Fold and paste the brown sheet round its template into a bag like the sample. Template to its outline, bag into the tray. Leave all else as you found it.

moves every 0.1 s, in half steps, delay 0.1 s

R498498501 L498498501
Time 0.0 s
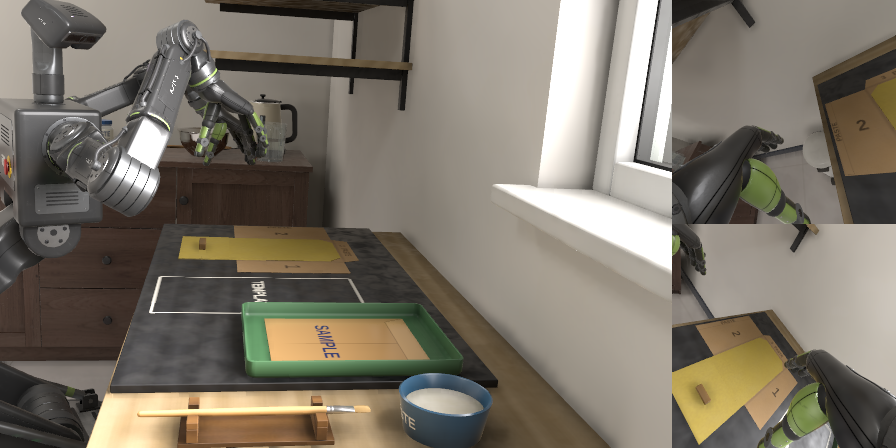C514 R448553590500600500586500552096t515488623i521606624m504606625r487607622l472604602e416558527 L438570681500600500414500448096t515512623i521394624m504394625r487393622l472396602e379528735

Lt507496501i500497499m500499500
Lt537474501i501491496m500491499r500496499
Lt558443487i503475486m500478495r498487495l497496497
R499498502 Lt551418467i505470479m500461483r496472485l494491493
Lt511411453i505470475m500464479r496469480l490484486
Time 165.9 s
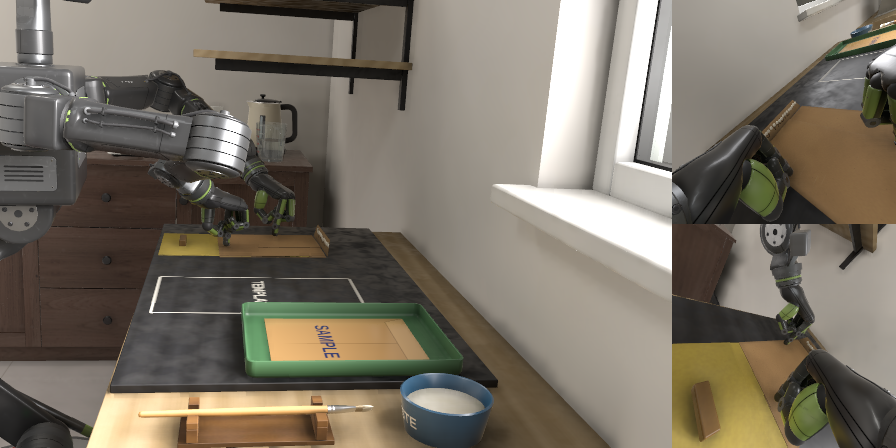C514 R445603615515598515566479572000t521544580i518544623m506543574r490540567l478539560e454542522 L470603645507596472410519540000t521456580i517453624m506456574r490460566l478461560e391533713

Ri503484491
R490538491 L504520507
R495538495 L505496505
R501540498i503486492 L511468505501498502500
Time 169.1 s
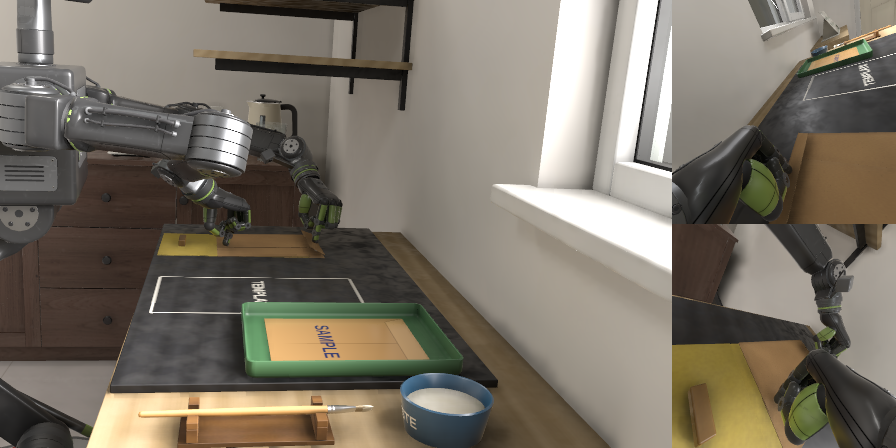C514 R446603616513598514566481573000t521544580i519541621m506543574r490540567l478539560e455541522 L492601628496596471430518569000t521456580i517450625m506456574r490460566l478461560e412551693

Ri496524507
Ri496522507 Li501505499
Ri496524508 L492522498i501505498
R501532496i496520507 L500518500i501507498
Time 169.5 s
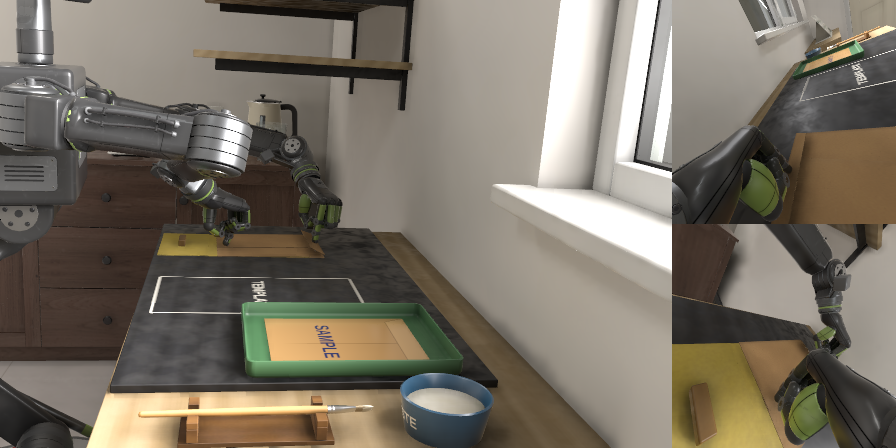C514 R445603616513598514566481573000t521544580i518542620m506543574r490540567l478539560e455541522 L492601628497596472434519573000t521456580i517449626m506456574r490460566l478461560e412552692

R499528496i496521507 L508514500i501506498
R501528496i497517506 L514516502i501504499
Ri497517506 L515518504i501506498
Ri497514506 L509524504i501505498
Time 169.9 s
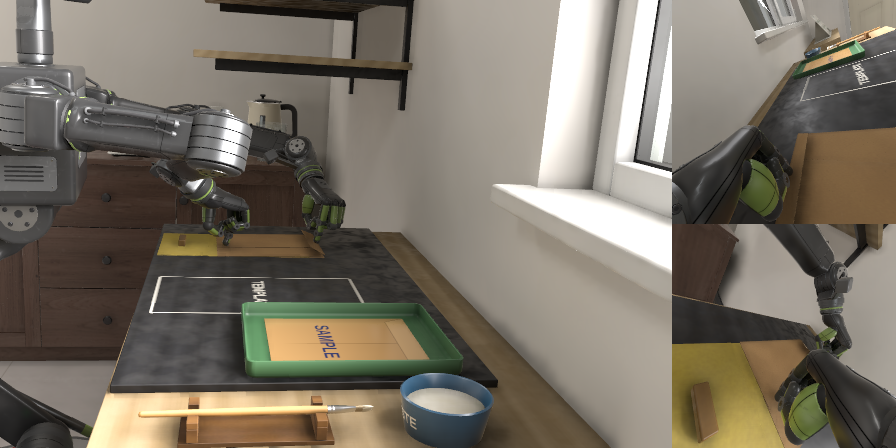C514 R445603616512598514566482573000t521544580i518544621m506543574r490540567l478539560e454541522 L494601628496596472435519573000t521456580i518453624m506456574r490460566l478461560e414552690

Ri497515506 L501532504i500503499
Ri498512505 L495540505
Ri498510504 L491546504i500501500
L493548504
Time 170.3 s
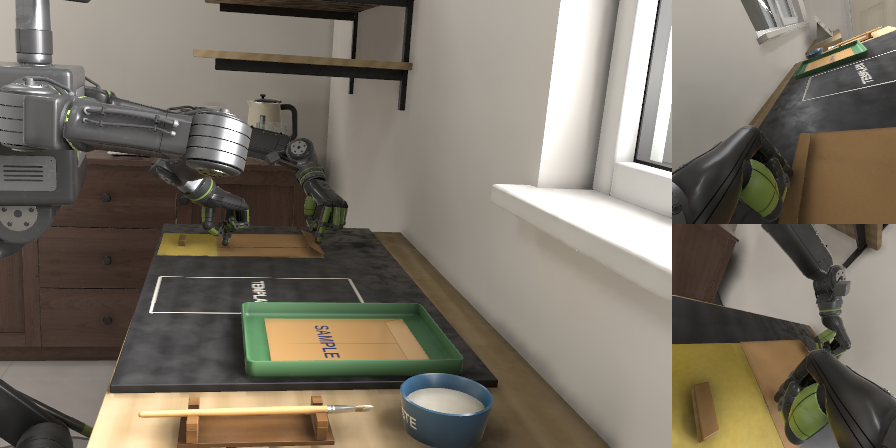C514 R445603616513598514566481573000t521544580i518543622m506543574r490540567l478539560e454541522 L495602628497596471435520573000t521456580i518456623m506456574r490460566l478461560e415554689

hold
hold
Ri498512504 L495536505
Ri498513504 L497528505i500499500
L499528504i500499500
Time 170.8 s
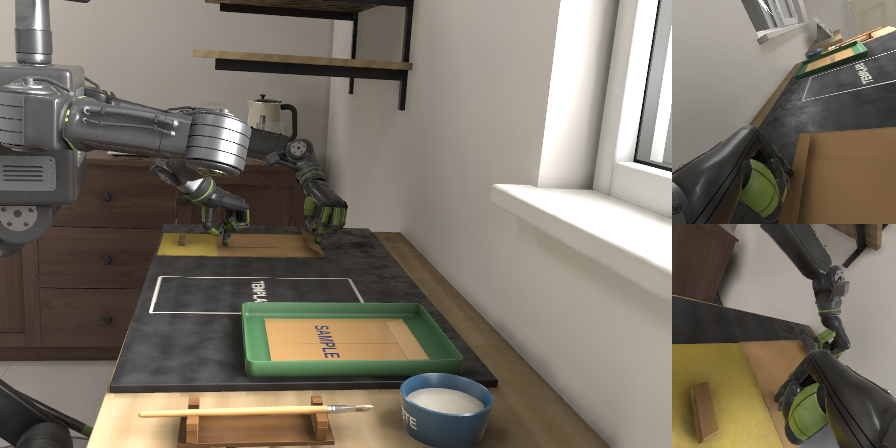C514 R445603616513598514566481573000t521544580i518542622m506543574r490540567l478539560e455541522 L495602628497596471435520573000t521456580i518455623m506456574r490460566l478461560e414554689

Ri498514504 L501532504
L499540504i499496501e499510496
Ri498514504 L497548505e501510496
Ri497515504 L495548505i499494502
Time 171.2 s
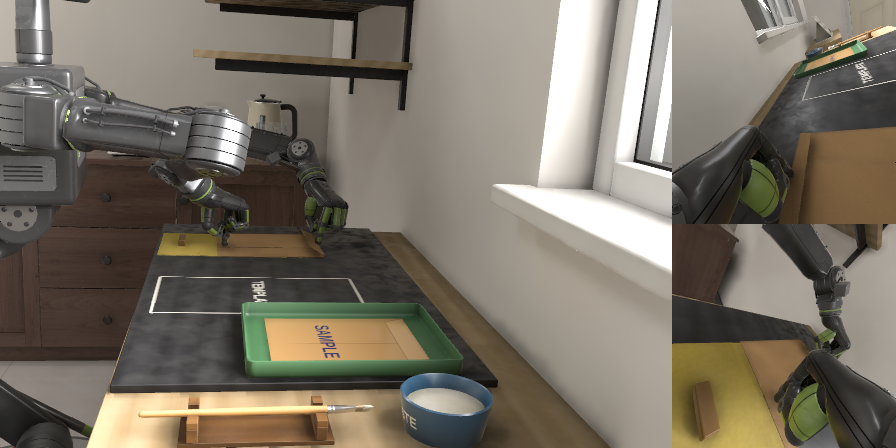C514 R445603615513598514566481573000t521543580i518542623m506543574r490540567l478539560e454541522 L495602628496596471435520573000t521457580i518456623m506456574r490460566l478461560e415554688

L495548505
Ri497516504 Li498494502
Li498493502
Ri497517504
Ri497518504 L497548505i498491503
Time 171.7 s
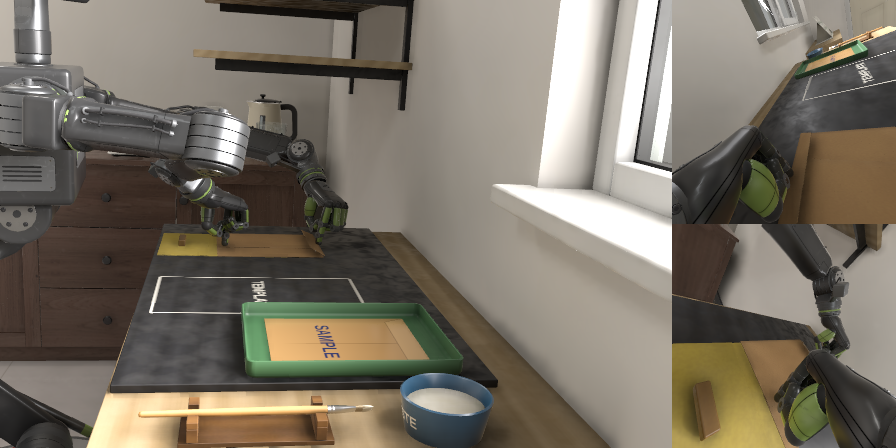C514 R445603615513598514566481573000t521543581i518543623m506543574r490540567l478539560e454541522 L495602628497595470435520573000t521457580i518455623m506456574r490460566l478461560e415553688

L498546508i498492502
Ri497519505 Li498492502
Ri497520505 L497540503
L496538507
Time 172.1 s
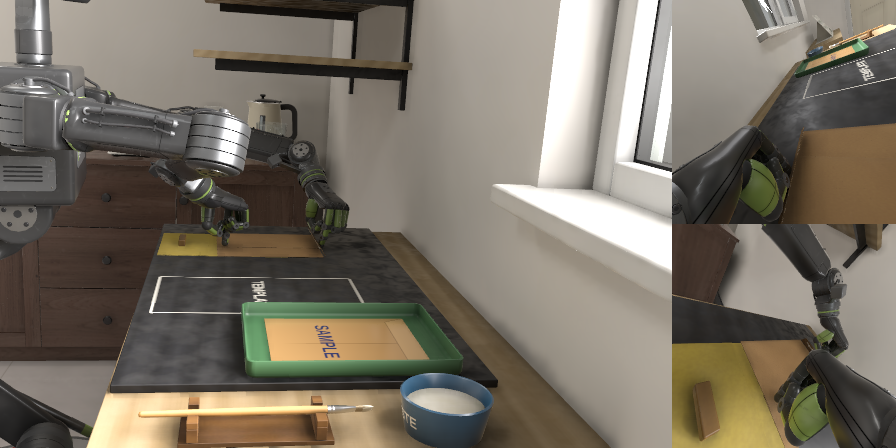C514 R445603615512598514566481573000t521543580i518543623m506543574r490540567l478539560e454541522 L496603628497596471435520573000t521456580i517451624m506456574r490460566l478461560e415554688

Ri496522505
R506530500i496523505 L498538508i499497501
hold
Ri496523505 Li499498501
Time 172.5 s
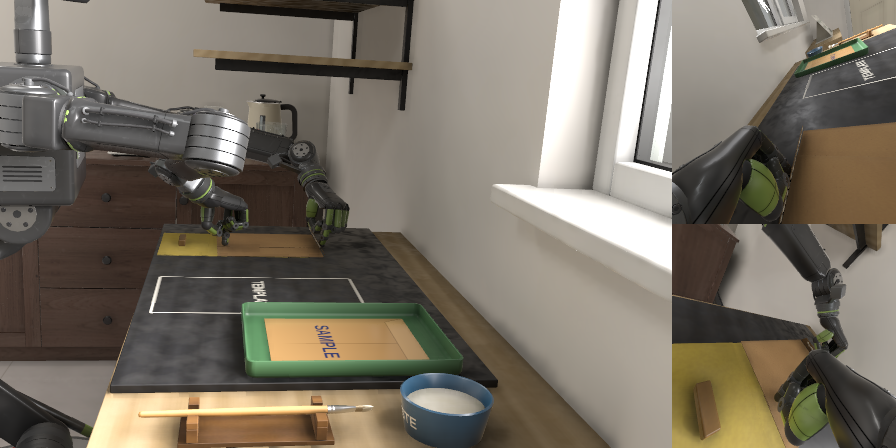C514 R444603615512598514566481573000t521544580i518544623m506543574r490540567l478539560e454541522 L496603629497596471435520573000t521456580i517451624m506456574r490460566l478461560e415554688

hold
Ri496524505 L497536505i499498501
L503522503i499498501
Ri496525505 L508506500i499499501
L502492499
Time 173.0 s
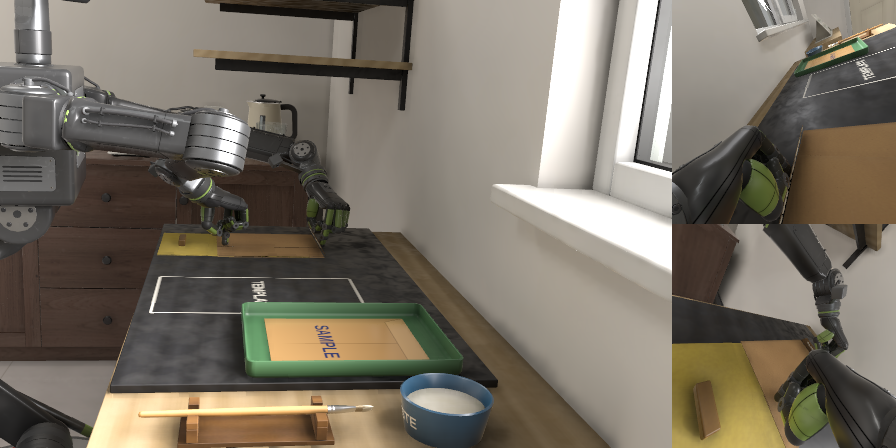C514 R445603615512598514566481573000t521544580i518544623m506543574r490540567l478539560e454541522 L497603629496596472435519573000t521456580i517451625m506456574r490460566l478461560e416554687

L493480496
Ri495527506 L480482497
L472500497i500501500
Ri495528506 L473516499
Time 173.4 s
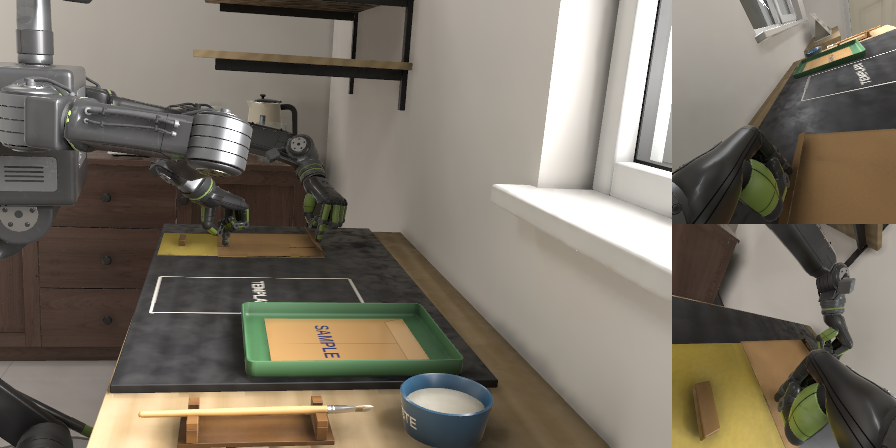C514 R445603615512598514566481573000t521544580i518544623m506543574r490540567l478539560e454541522 L494601628495596473435517574000t521456580i517451625m506456574r490460566l478461560e415551689

Ri495529506 L479522501
Ri495528506 L484524498
Ri495529506 Li501504499
hold
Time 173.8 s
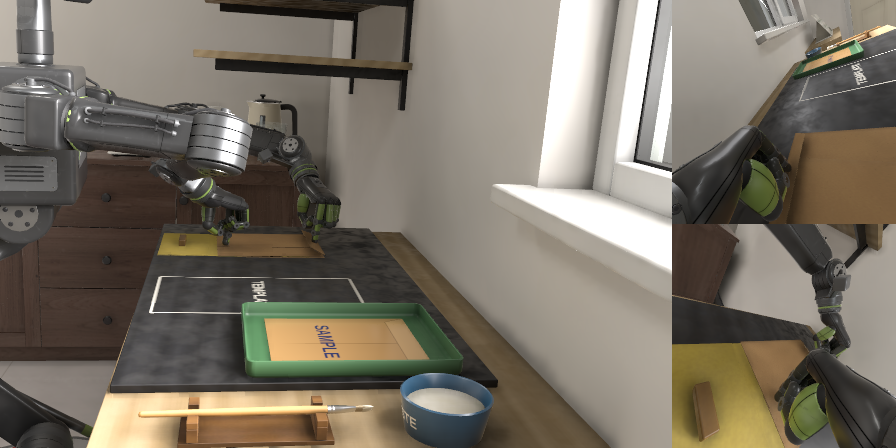C514 R445603616512598514566482573000t521544580i518544623m506543574r490540567l478539560e455541522 L491601628497596472434519572000t521456580i516446626m506456574r490460566l478461560e412552693

Ri495530506 Li501507498
L491522496i501508498
L496512501i501509497
Ri495529506 L497504510i502509497
L495502528501502504500
Ri495528505 L489504549i502509497e484494521
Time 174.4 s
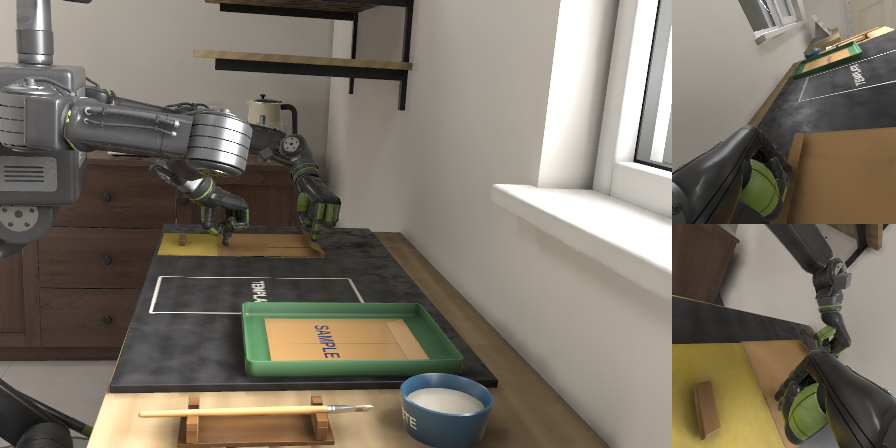C514 R445603615512598514566482573000t521544580i518545623m506543574r490540567l478539560e454541522 L491600629496596472434518573000t521456580i517448626m506456574r490460566l478461560e412552693

L487504559i501507498
Ri496527505 L485506558i501507498
Ri496524506 L485506556i501508497
L486508552i501509497
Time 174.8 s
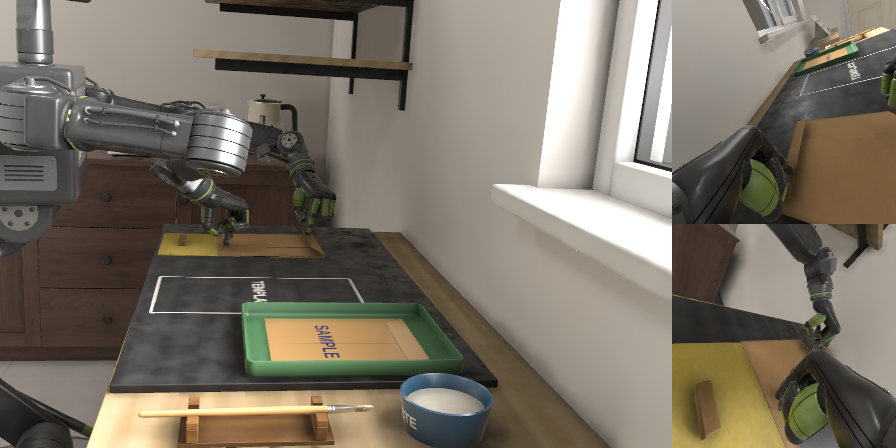C514 R445603615512598514566482573000t521544580i518546622m506543574r490540567l478539560e454541522 L488600640495596472434518573000t521456580i518452625m506456574r490460566l478461560e408551698

Ri496521506 L489518534
Ri496519506 L492528514
Ri496523506 L492536506i501505498
Ri497519506 L492544506
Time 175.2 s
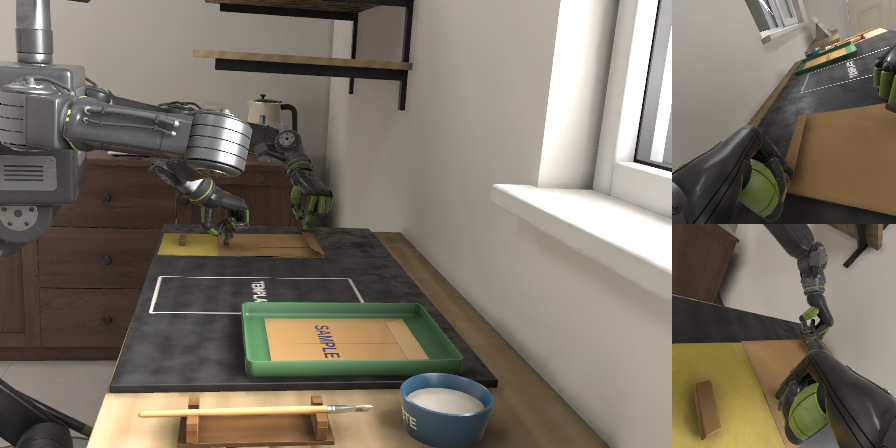C514 R445603616512598514566481573000t521544580i518546622m506543574r490540567l478539560e454541522 L487600645496596471434519573000t521456580i518454624m506456574r490460566l478461560e404552701

Ri497515506 L492544506
Ri497513505 L492544506i500504498
Ri497514505
Li500504499
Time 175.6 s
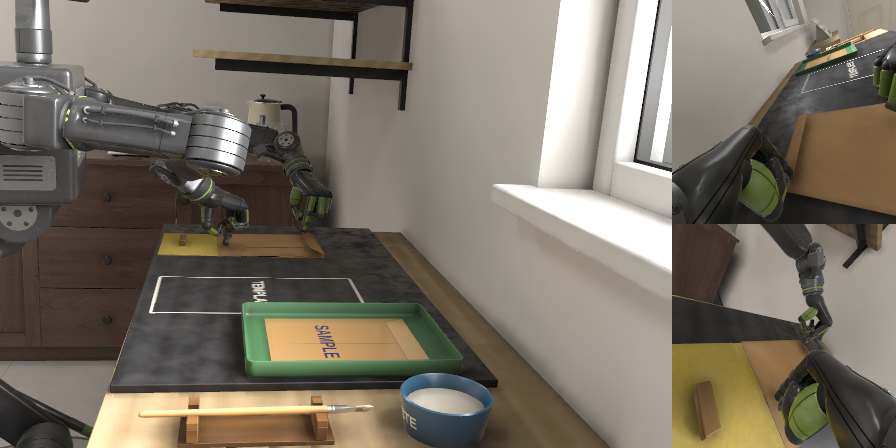C514 R445603616512598514566481573000t521544580i518545623m506543574r490540567l478539560e455541522 L487600645497596471434520573000t521456580i517454624m506456574r490460566l478461560e404553701

Ri497515504 L493544504i501506498
Ri497514504 L493542496i501505498
Ri498513504 L494542484i500503499
Ri498509504 L494540476i500503499e511504490
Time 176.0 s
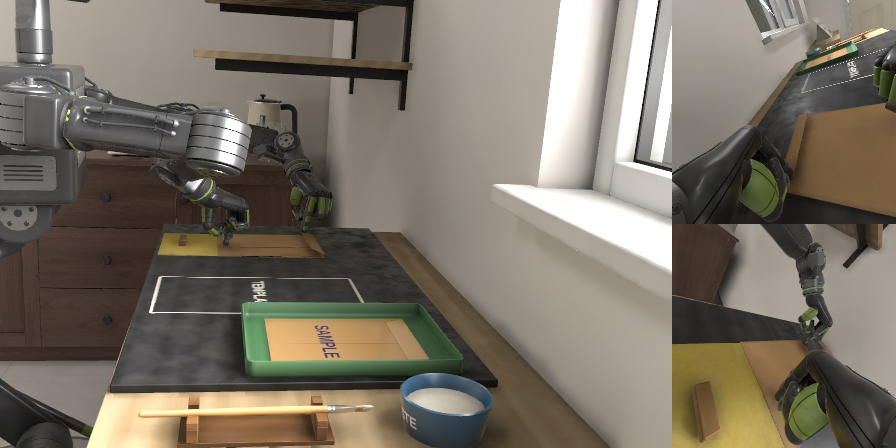C514 R445603616513598514566481573000t521544580i518544622m506543574r490540567l478539560e455541522 L487600645497596471434520572000t521456580i518456623m506456574r490460566l478461560e404553701

Ri497513505 L492540469i499500500
Ri498509504 L489538462i500499500
L488538458i499497501
Ri498510504 L488538458
